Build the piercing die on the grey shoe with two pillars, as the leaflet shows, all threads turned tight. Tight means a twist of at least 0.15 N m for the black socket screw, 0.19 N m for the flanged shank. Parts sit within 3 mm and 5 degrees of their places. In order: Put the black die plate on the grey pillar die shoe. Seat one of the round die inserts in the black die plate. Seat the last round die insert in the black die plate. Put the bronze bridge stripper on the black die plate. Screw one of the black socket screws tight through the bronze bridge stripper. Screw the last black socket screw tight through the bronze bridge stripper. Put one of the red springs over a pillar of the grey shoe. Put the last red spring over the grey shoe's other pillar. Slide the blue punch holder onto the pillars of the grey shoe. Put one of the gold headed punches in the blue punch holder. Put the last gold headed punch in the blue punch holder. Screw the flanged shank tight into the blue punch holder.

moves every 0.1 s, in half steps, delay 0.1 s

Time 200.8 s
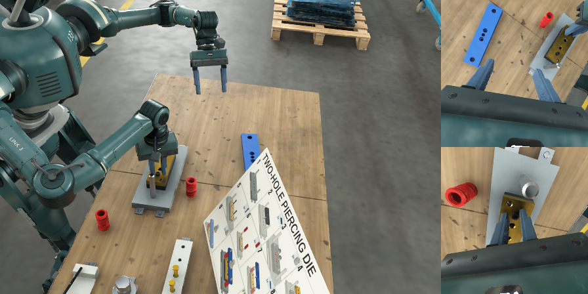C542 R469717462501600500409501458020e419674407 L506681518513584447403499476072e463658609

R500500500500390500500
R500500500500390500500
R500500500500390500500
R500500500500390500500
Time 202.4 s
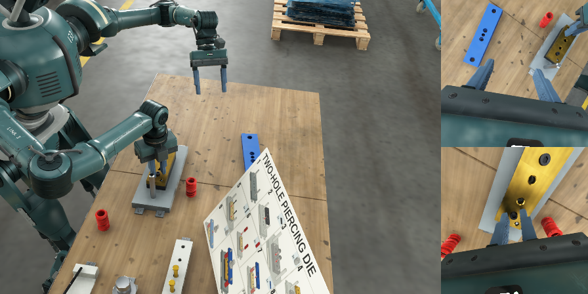C542 R469717462502600500581498559020e421662404 L506681518513584447403499476072e463658609

R500500500498390501500
R500500500498390501500
R500500500500392500500
R500500500499398498500
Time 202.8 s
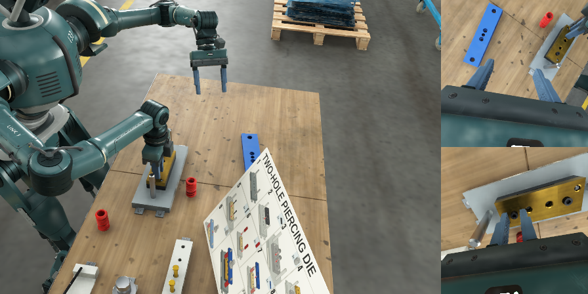C542 R469717462501600501510499599020e421660404 L506681518513584447403499476072e463658609

R500500500499436498500
hold
hold
hold
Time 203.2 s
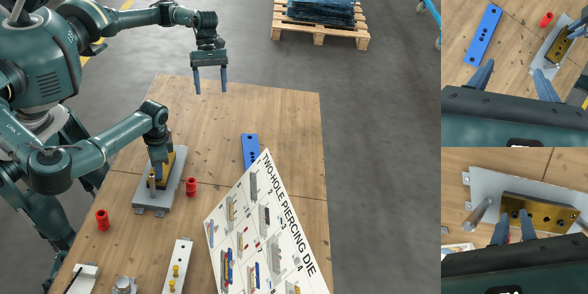C542 R469717462502600500472500596020e421659403 L506681518513584447403499476072e463658609

R500500500501546502479
R500500500501592502500
R500500500500608500500
R500500500500610500500
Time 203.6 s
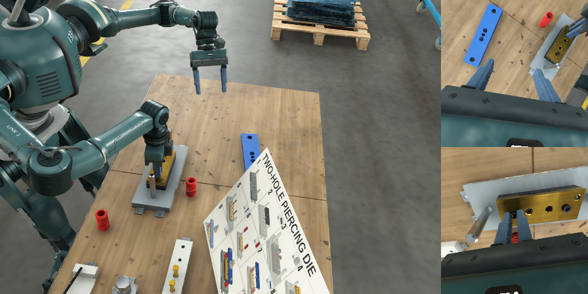C542 R469717462501600501516499599011e421659404 L506681518513584447403499476072e463658609

R500500500500610500500
R500500500502610499500
R501500502502610499500
R501500502502608499500
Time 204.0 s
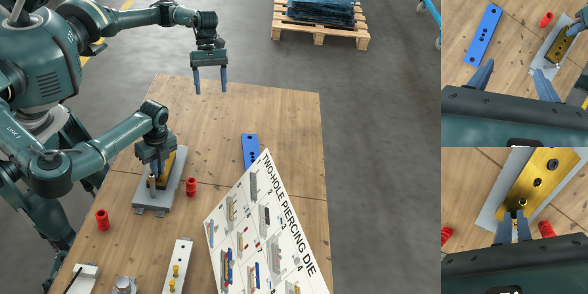C542 R469717462501600500584499554010e421661404 L506681518513584447403499476072e463658609

R501500502502608499500
R501500502502608499500
R502500503502610499500
R504500502502612499500
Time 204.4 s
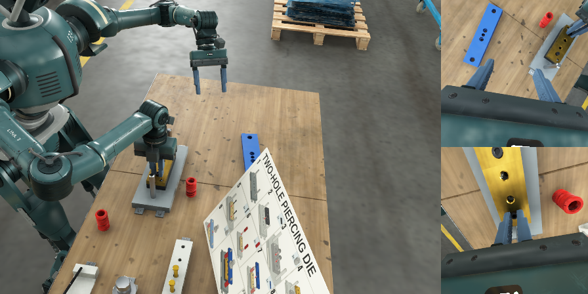C542 R468717462501600500597499475010e420664404 L506681518513584447403500476072e463658609

R504500502502610499500
R504500502502602499500
R505500501502578499500
R505500501502550499500
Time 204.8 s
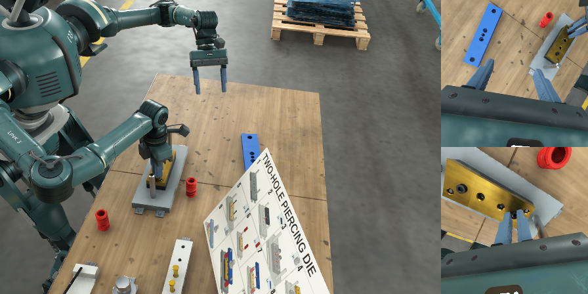C542 R468717462500600500550500414010e420667404 L506681518513584447403500476072e463658609

R505500501501540497500
R505500501501538497500
R505500501501536497500
R505500501501536497500
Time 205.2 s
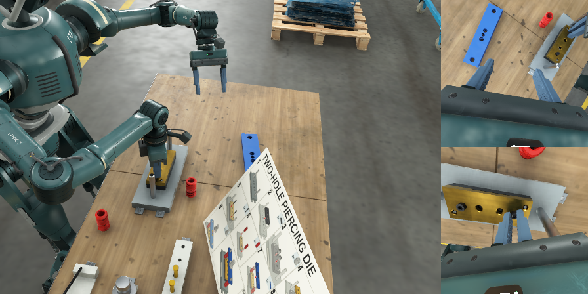C542 R468717462500600500521500402010e420668405 L506681518513584447403500476072e463658609

R507500501501536497500
R506500499501536497500
R506500499501536497500
R506500499501536497500
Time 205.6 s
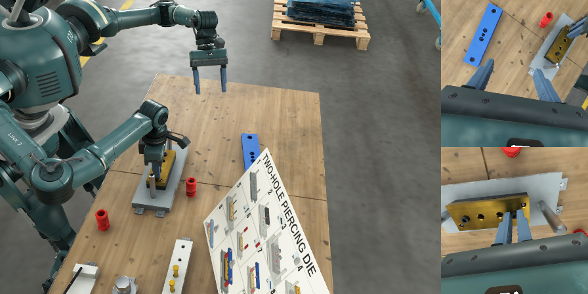C542 R468717462500600500494500400010e420669405 L506681518513584447403500476072e463658609

R506500499501536497500
R506500499501542497500
R506500499501566497500
R506500499502588499500
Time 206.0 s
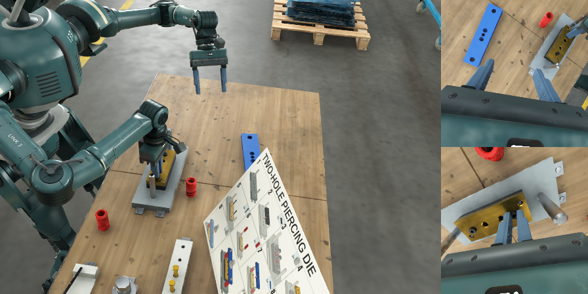C542 R468717462500600500462500407010e420670405 L506681518513584447403500476072e463658609

R506500499502578499500
R505500497499552498500
R505500497499538498500
R505500497499536498500
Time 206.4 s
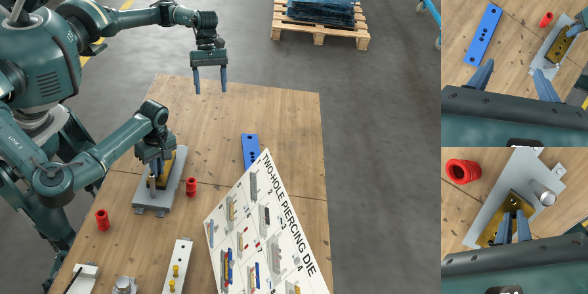C542 R468717462500600501422501438010e419673406 L506681518513584447403500476072e463658609

R505500497499536498500
R505500497499542498500
R505500497499568498500
R505500497499596498500
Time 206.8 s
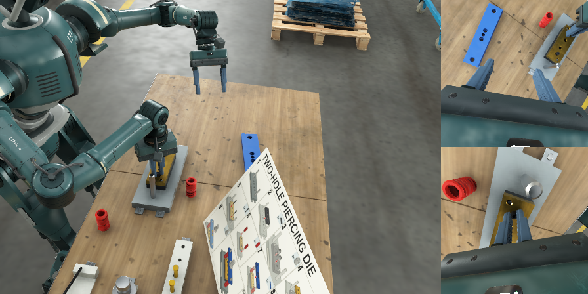C542 R468717462501600501406501466010e419674406 L506681518513584447403500476072e463658609

R503500498500606500500
R502500496500600500500
R502500496500564500500
hold
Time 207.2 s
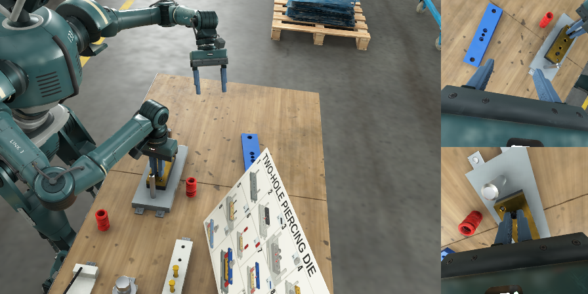C542 R469717462501600501407500538010e418678408 L506681518513584447403499476072e463658609

hold
R502500496499500498500
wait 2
R501500497499454498510
R501500497499406498500
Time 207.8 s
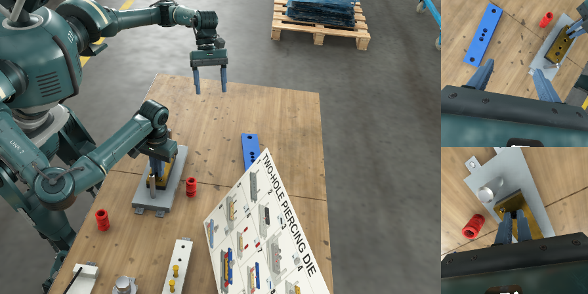C542 R469717462501600501409501542010e418678408 L506681518513584447403499476072e463658609

R501500497498390501500
R502500499498390501500
R500500500499390498500
R500500500499390498500
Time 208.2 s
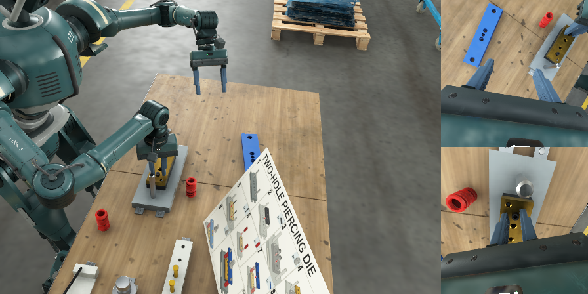C542 R469717462501600500405501467020e419674407 L506681518513584447403499476072e463658609

R500500500500390500500
R500500500500390500500
R500500500500392500500
R500500500500390500500
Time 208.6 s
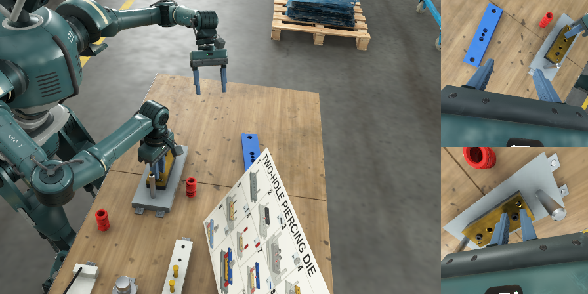C542 R469717462501600500461501408020e419670405 L506681518513584447403499476072e463658609

R500500500499390498500
R500500500499392498500
R500500500500392500500
R500500500498392501500
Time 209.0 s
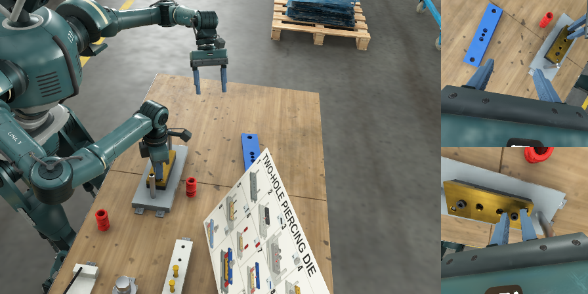C542 R469717462502600501542500409020e420667404 L506681518513584447403499476072e463658609

R500500500498390501500
R500498500500390500500
R500500500500392500500
R500500500500390500500
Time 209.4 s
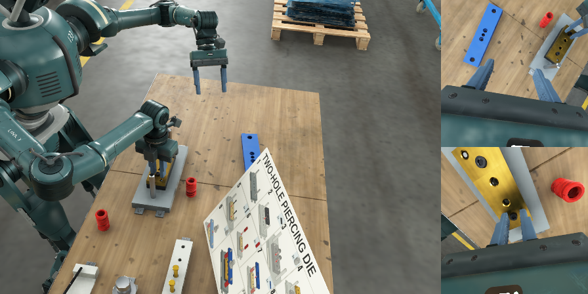C542 R469717462501600500596499471020e421664404 L506681518513584447403499476072e463658609

R500500500500390500500
R500500500499390498500
R500500500499390498500
R500500500500390500500
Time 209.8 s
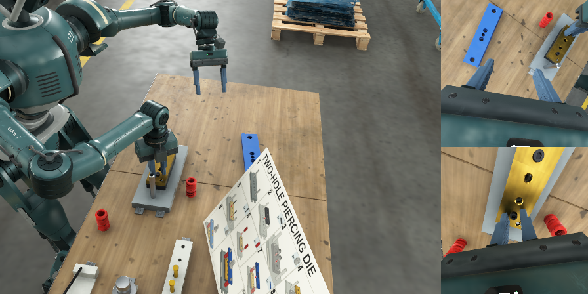C542 R469717462501600500586499551020e421662404 L506681518513584447403499476072e463658609

R500500500500390500500
R500500500500390500500
R500500500498390501500
R500500500497398499500
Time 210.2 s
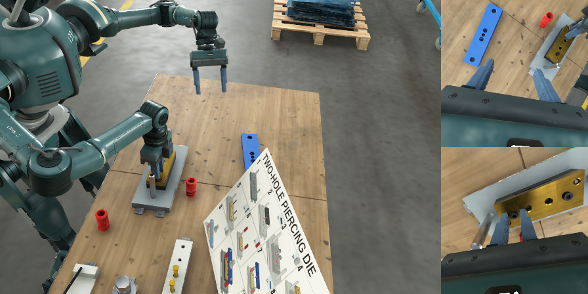C542 R469717462501600501519499598020e421660403 L506681518513584447403499476072e463658609

R500500500499438498500
R500500500500480500500
hold
hold
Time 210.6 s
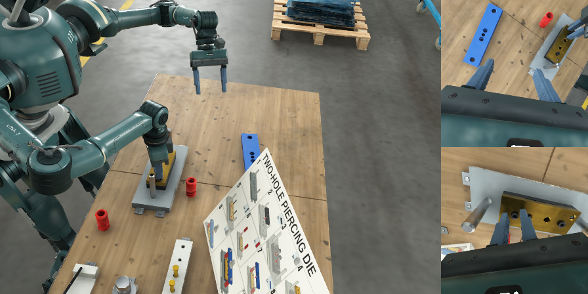C542 R469717462501600500471500596020e421659403 L506681518513584447403499476072e463658609

R500500500500546500479
R500500500500592500500
R500500500502608499500
R500500500502610499500
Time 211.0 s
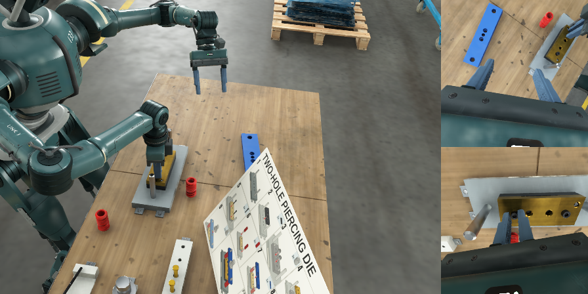C542 R469717462501600500505500600011e421659404 L506681518513584447403499476072e463658609

R500500500503610501500
R500500500503610501500
R501500502501610502500
R501500502500610500500
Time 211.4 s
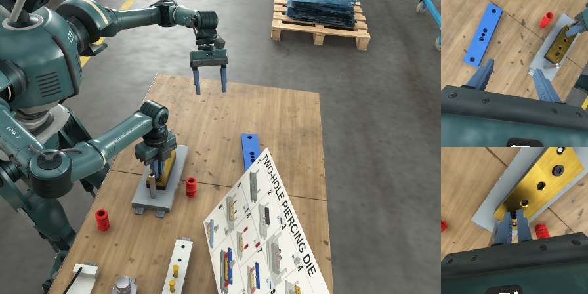C542 R469717462501600501577499563010e421661403 L506681518513584447403499476072e463658609

R501500502502608499500
R501500502502610499500
R503500501502612499500
R504500502502606499500
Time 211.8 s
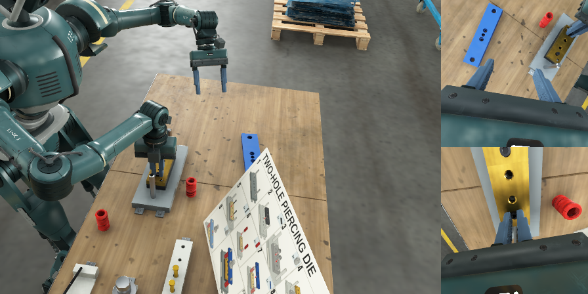C542 R468717462501600500599499485010e420664404 L506681518513584447403500476072e463658609

R504500502502578499500
R504500502502550499500
R504500502500538500500
R505500501500536500500
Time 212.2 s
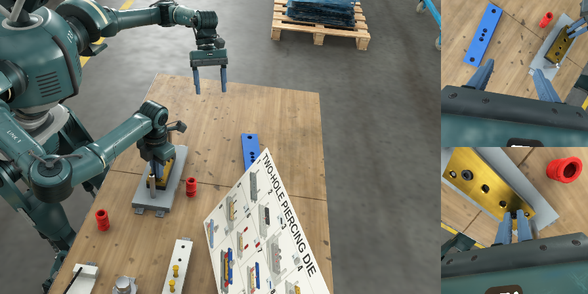C542 R468717462501600500573500431010e420666404 L506681518513584447403500476072e463658609

R505500501501536497500
R505500501501536497500
R505500501501536497500
R505500501501536497500
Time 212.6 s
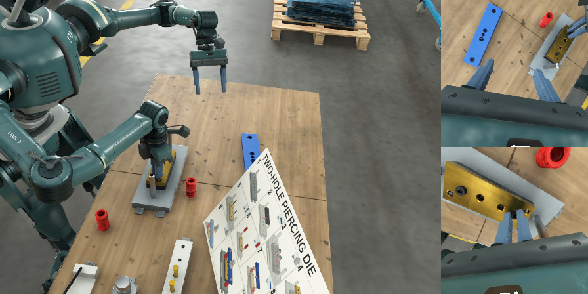C542 R468717462500600500551500414010e420667404 L506681518513584447403500476072e463658609

R505500501501536497500
R500500500500494500500
hold
hold
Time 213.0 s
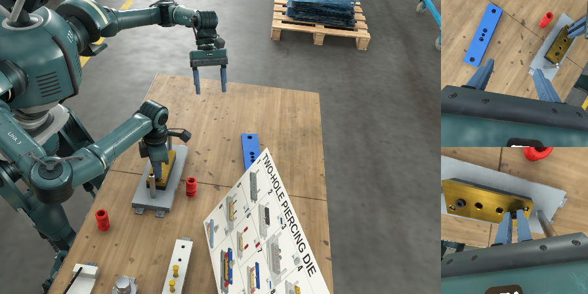C542 R468717462500600500537500407010e420667404 L506681518513584447403500476072e463658609

hold
hold
R500500500500518500500
R500500500500536500500
R500500500500542500500
